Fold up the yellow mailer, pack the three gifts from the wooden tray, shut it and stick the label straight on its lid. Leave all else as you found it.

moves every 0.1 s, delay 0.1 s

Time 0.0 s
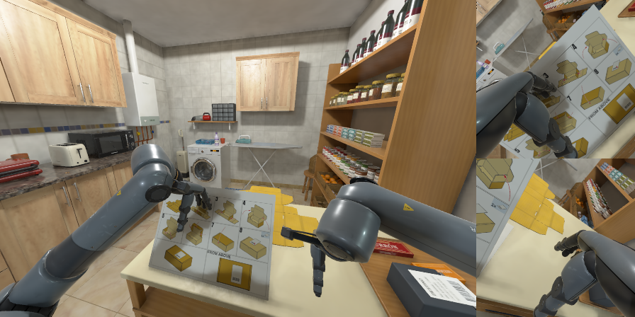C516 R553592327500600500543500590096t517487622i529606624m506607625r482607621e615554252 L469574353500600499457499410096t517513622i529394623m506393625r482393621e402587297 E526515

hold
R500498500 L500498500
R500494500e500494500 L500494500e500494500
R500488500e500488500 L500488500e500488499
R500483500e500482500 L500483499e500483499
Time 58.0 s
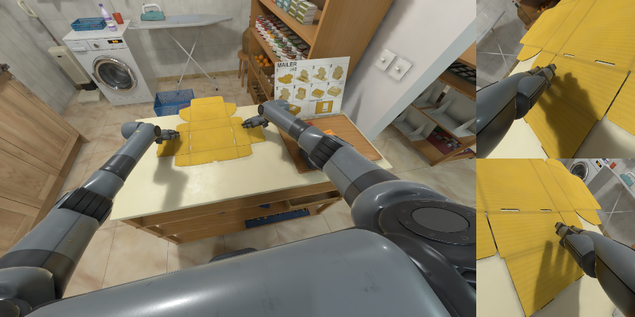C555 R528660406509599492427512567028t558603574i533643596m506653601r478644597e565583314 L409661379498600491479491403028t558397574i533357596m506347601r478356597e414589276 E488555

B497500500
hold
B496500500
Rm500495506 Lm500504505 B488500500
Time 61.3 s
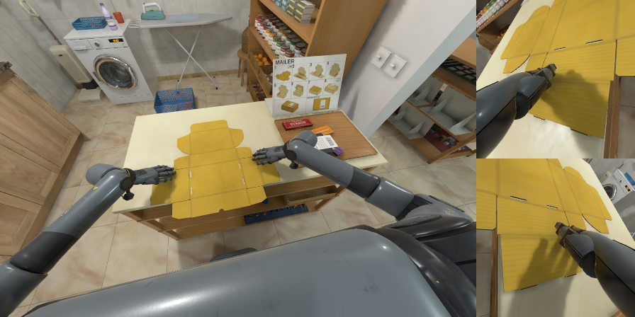C555 R545660350514599495413515546029t558603574i533643596m506654600r478644597e611589274 L411659320490599488444485419029t558397574i533357596m506346600r478356597e389590221 E488555

R503502484497494498500 L497501484497508502500m500506507
R503503486498494498500 L497502487497509501500m500505506
R501503491 L498502492497506501500m500506506
Rm500495505
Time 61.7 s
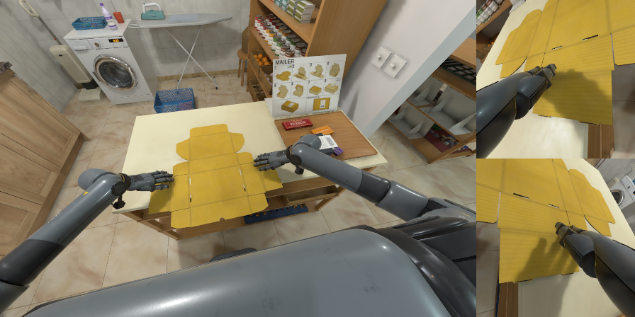C555 R547659344515599495410516540029t558603574i533643596m506654600r478644597e614586271 L410659314488599488436483425029t558397574i533358596m506347601r478356597e387586218 E488555

R500503498498498497500
Rm500495506
L500504498m500506506
R500502498 L500502498m500506507
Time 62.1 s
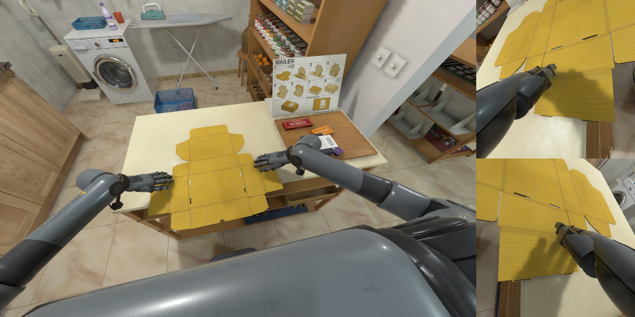C555 R547659344516599495410517539029t558603574i533643596m506654600r478644597e614586270 L409659313488599488435483426028t558397574i533358596m506347601r478356597e386586217 E488555

R500496498498498498500m500494506 L498496499
R502489497497497499500m500494506 L496489502498502501500
R503487494498495500500 L491489510500503499500m500504504
R502490488498492501500m500501500 L487494518503505496500m500498498
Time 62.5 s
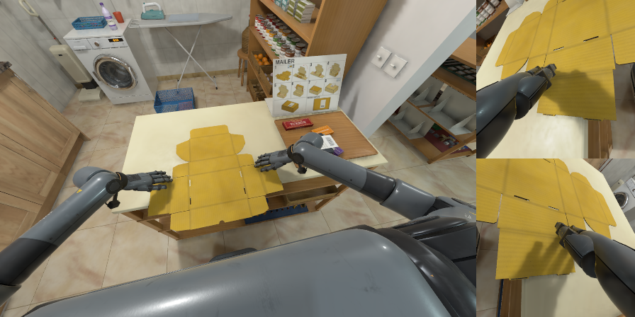C555 R548656342516598494409517536026t558603574i533643596m506648606r478644597e616584270 L408656313488598487433482428026t558397574i533358596m506352607r478356597e386584217 E488555

R502496481497489503500m500504496 L482502526506507494500m500495495
R503501477496486505500m500504496 L479509532507508492500m500495495
R502503474496485506500 L477513536508509490500
R502503474496485506500 L477514537509509490500
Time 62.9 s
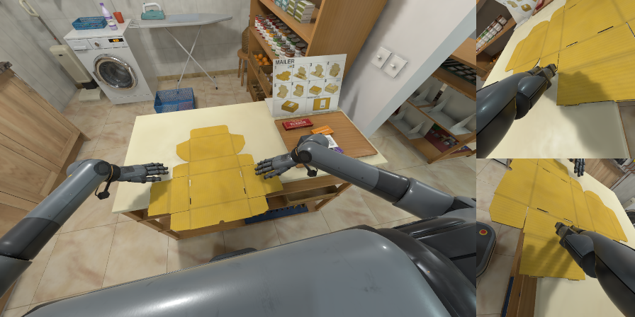C555 R549655333512599492403513518028t558603574i533643596m506652602r478644597e619580269 L400658326497600497425496434028t558397574i533358596m506348602r478356597e386586226 E488555

R502504473496485506500 L482515535509509490500
R503504474496486505500 L489516532508509490500m500500499
R503504480497489504500 L496515526507507492500
R502504486498493502500 L501513519505506494500
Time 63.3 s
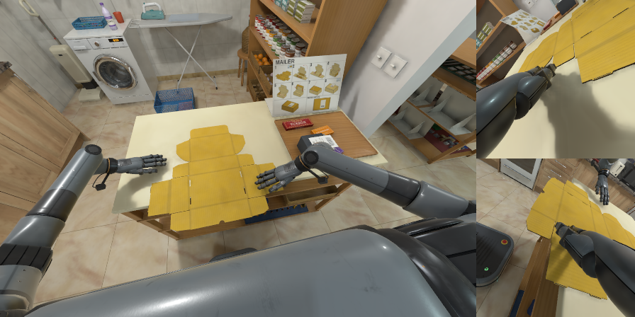C555 R550656322506599489400505496028t558603574i533643596m506653602r478644597e621577266 L394664341514599509417517446028t558397574i533358596m506348602r478356597e394591246 E488555

R502504488498495501500 L501512516504505495500
R502504488498496501500 L502510513503504495500
R502505487499498501500 L502506506
R502507487 L501502501500500500500
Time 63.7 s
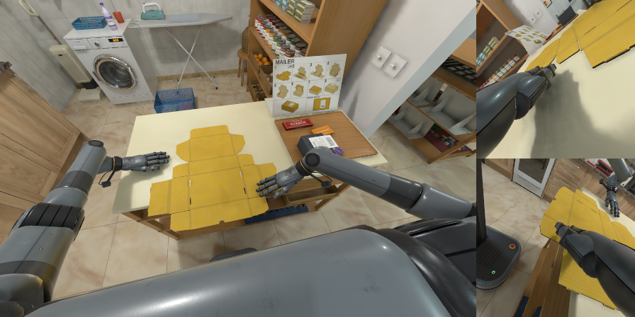C555 R550658316504599487401503488028t558603574i533643596m506653602r478644597e622576264 L396669348523596514416527454028t558397574i533358596m506347601r478356597e403588266 E488555

R502507487
R502507489
R501507495
R500507499
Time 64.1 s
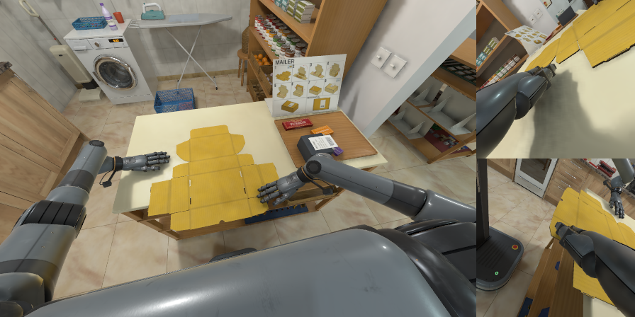C555 R551661312504599487401502488029t558603574i533643596m506653602r478644597e623576261 L396669348523596514416527453028t558397574i533358596m506347601r478356597e404588268 E488555

R500507500m500501499
R500508500
R500508500499500499500m500499500
R500507501m500499500r500498502
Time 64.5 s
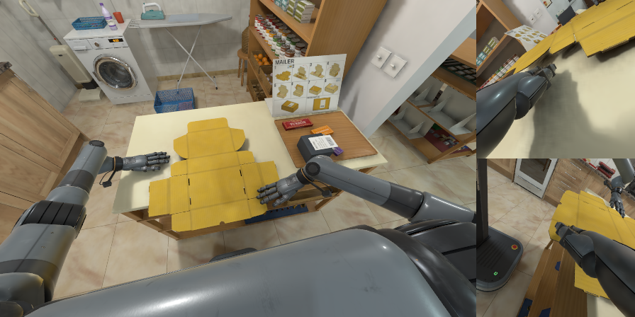C555 R551664311503599487401501488029t558603574i533643596m506654601r478646595e622577261 L396669348523596514416526453028t558397574i533358596m506347601r478356597e403588268 E488555

Rm500499500
Rr500497503
R500501500
hold
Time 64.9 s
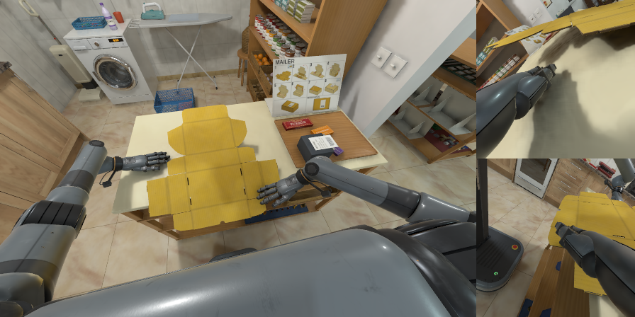C555 R551665311503599487401501488028t558603574i533643596m506652601r478646595e621578261 L396669347523596514416526453028t558397574i533358596m506347601r478356597e404588268 E488555

Rr500497504
hold
Rr500496504
Rr501496504 L509501504500501500500
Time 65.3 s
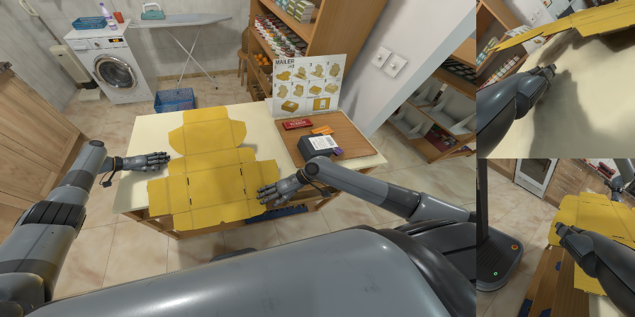C555 R551665311502599487401501488028t558603574i533643596m506652601r478646595e621578261 L396669348523596514416526453028t558397574i533358596m506347601r478356597e403588268 E488555

L522501508500503500500
Rr501496505 L530501510500504500500
L530501510500504500500
L529501509500504500500
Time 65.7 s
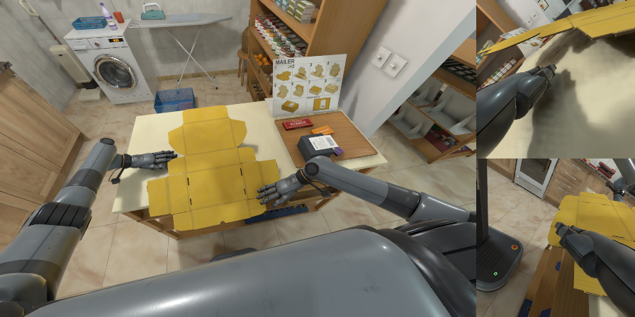C555 R551665312503599487401501488028t558603574i533643596m506652601r478645596e622578261 L405669351523596513414527457028t558397574i533358596m506347601r478356597e405590268 E488555

L526500509500503500500
Rr501495505 L526500508500503500500
L525499508500503500500
L525500508500504500500
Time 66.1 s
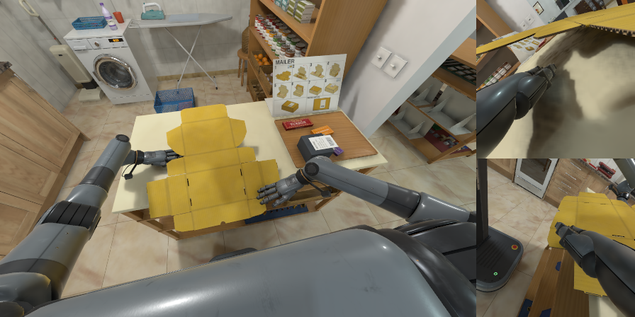C555 R551665311503599487401501488028t558603574i533643596m506652601r478644597e622578261 L417669355524596511412526462028t558397574i533358596m506347601r478356597e409592269 E488555

Rr501496505 L525500509500504500500
Rr500497504 L518500507
Rr500496504
Rr500497504 L501500500
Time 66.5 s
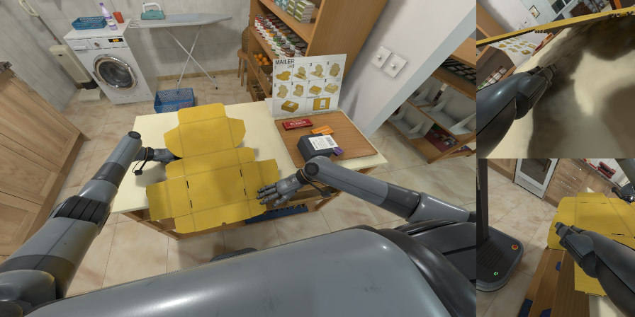C555 R551665311503599487401501488028t558603574i533643596m506652601r478644598e621578261 L426669358524597510410526465028t558397574i533358596m506347601r478356597e413592272 E488555

hold
Rr500497503
hold
hold
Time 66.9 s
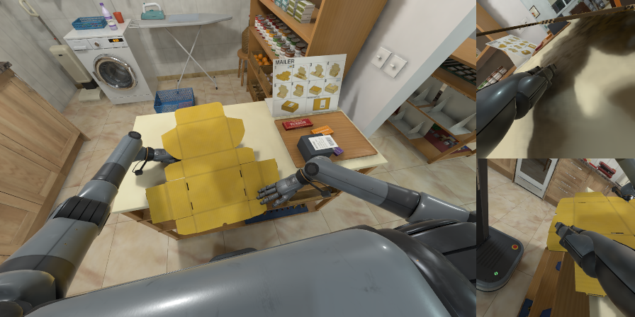C555 R551665311503599487401501488028t558603574i533643596m506652601r478643599e621578261 L426669358524596510410526465028t558397574i533358596m506347601r478356597e413592272 E488555

Rr500498501
R500500500r500499501
R500497500500500499500
R500493501501501499500r500498502
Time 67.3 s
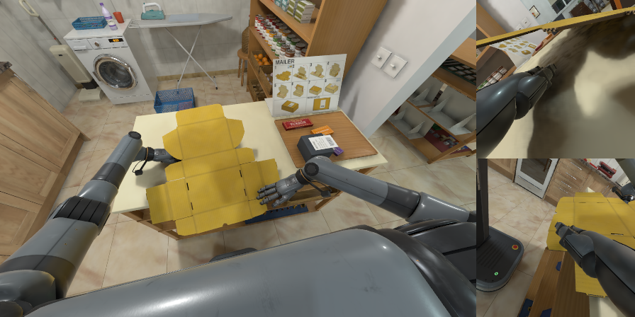C555 R551665311503599487401501488028t558603574i533643596m506652601r478643598e621578261 L426669358524596510410526465028t558397574i533358596m506347601r478356597e413592272 E488555

R496491502502503500500r500499501
R492490505505505500500
R486489507507508500500r500502499
R479488508509511501500r500502498
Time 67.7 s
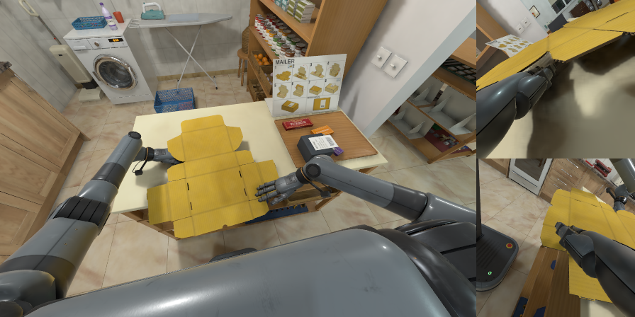C555 R548661313502600492400502493028t558603574i533643596m506652601r478642599e623576259 L426669358524596510410526465028t558397574i533358596m506347601r478356597e413592271 E488555

R473491505508514502500
R469495502505516502500
R467497501502517502500r500499500
R465498500501517502500r500499500
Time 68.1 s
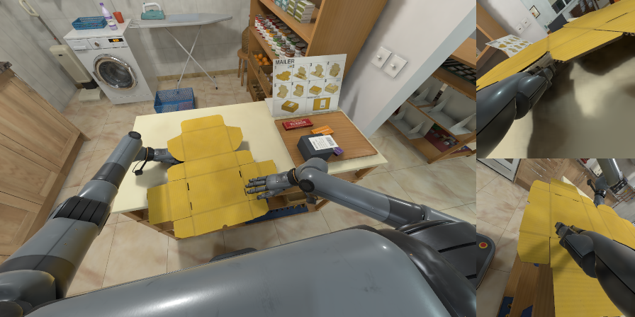C555 R536657315500600501401499515028t558603574i533643596m506652601r478641601e622580255 L426669358524596510410526465028t558397574i533358596m506347601r478356597e413592272 E488555

R464499499501518501500r500504495
R464499499501518501500
R464499498501518502500
R465500498501518502500
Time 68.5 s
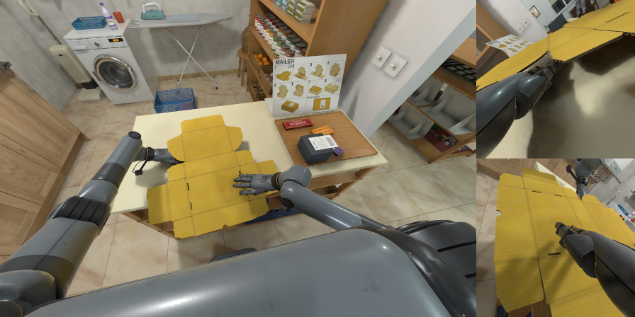C555 R521657315498600502409497542028t558603574i533643596m506652601r479641601e611596248 L426669358524596510410526465028t558397574i533358596m506347601r478356597e413592271 E488555

R465500499501518501500
R465500499501517501500r500499500
R464500498501517501500r500503496
R464500498500518501500
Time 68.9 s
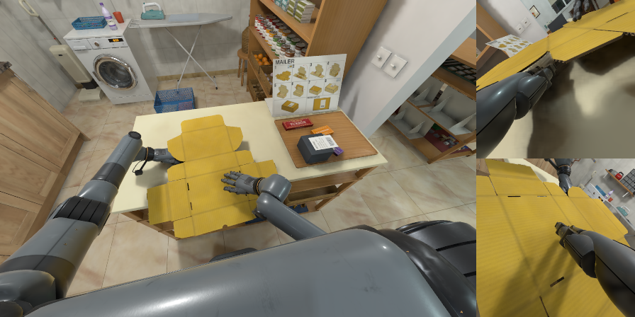C555 R505656315497600504424495565028t558603574i533643596m506652601r479640603e593610238 L426669358524596510410526465028t558397574i533358596m506347601r478356597e413592271 E488555

R465500498500518502500
R467501499501516502500
R473504499501512501500e470506495
R481507499501509500500r500499500e486504504
